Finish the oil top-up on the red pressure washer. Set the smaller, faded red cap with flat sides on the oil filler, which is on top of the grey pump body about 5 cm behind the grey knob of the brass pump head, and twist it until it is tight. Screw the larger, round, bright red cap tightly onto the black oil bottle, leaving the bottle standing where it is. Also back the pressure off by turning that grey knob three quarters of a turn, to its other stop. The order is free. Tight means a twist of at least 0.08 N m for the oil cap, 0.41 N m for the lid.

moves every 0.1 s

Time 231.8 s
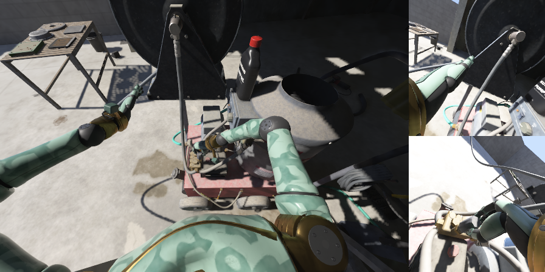C555 R495656333500600501408500538016t514525604i518557606m503549604e547571304 L456580341582534546549500413024t547413562i522380581m503371586e407557251 E486554

R501499498500500500500
hold
hold
hold
Rt500524490i499476491 L501500498
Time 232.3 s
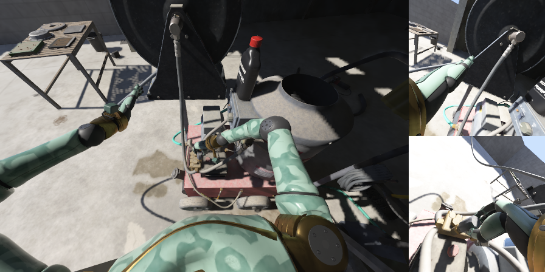C555 R495656333500600501408500538015t513525603i518558606m503549604e547571305 L456580341582534546549500413024t547413562i522380581m503371586e407557251 E486554

R499499497t500514496i499486496m500499500
R498500497499499500500t500501500i499499500m500501500
R498500496499500500500t502498500i497502500m500502500
R499500497499504500500t502498500i499503500m500503500
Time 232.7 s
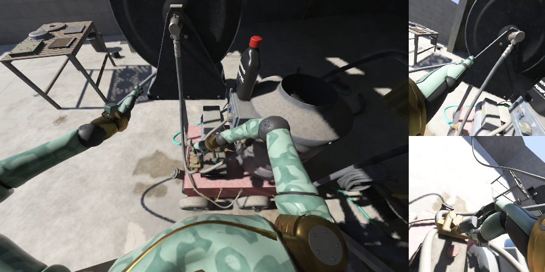C555 R495656333500600501407500537018t511524604i519559606m503549604e546571305 L456580341582534546549500413024t547413562i522380581m503371586e407557252 E486554

R499500498499515501500t502497499i499503499m500504500
R499500498500533501500t501493500i500506499m500510501 L500500499
R500500497500547500500t501491501i500505500m500514501
R502500497500551500500t500491501i500502500m500511501
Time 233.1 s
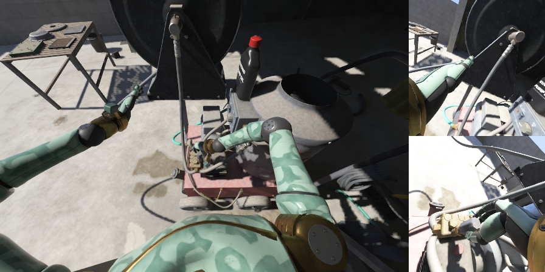C555 R495656333500600500432500573032t513517604i518565605m503559605e548573305 L456580341582534546549500413024t547413562i522380581m503371586e407557252 E486554

R502500498500551500500t500497501m500505501
R502501498500552500500e477514499
R501500497500552500500
R501500497500551500500
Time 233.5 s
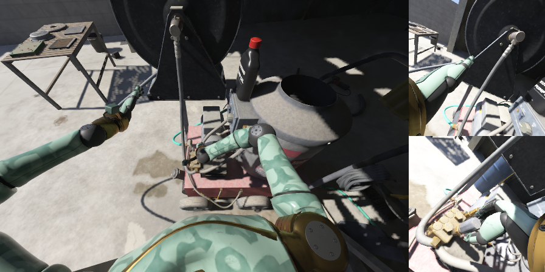C555 R495657332499600500503500600038t513514605i518565606m503564606e539579305 L456581342582534546549500413024t547413562i522380581m503371586e407558252 E486554

R501500498501551500500
R501499498501551500500
R501499497500548500500
R500500498500543500500
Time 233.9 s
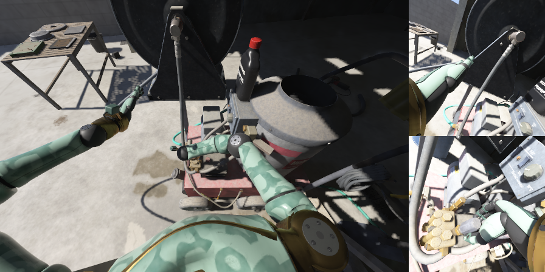C555 R495657332500600500571500570038t513514605i518565606m503564606e525585301 L456581341582534546549500413024t547413562i522380581m503371586e407558253 E486554

R500500499500539500500t500504500i500497500m500497500
R501499498500525500500t500512500i500489500m500489500
Rt500513500i500487500m500487500
R503499499501499500500t500503499i500496499m500498499
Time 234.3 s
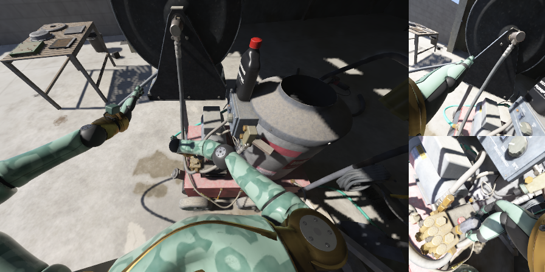C555 R495657331500600500592500539022t513523605i518559606m503556606e516590295 L457581341582534546549500413024t547413562i522380581m503371586e407558253 E486554

R503500499501494500500t500506498i499495498m501502499
R502500500501481500500t502518493i499488495m501499497
R503499501500466500500t503526489i499483494m501494497
R504499501500459500500t502521492i499484495m500495498e531488517
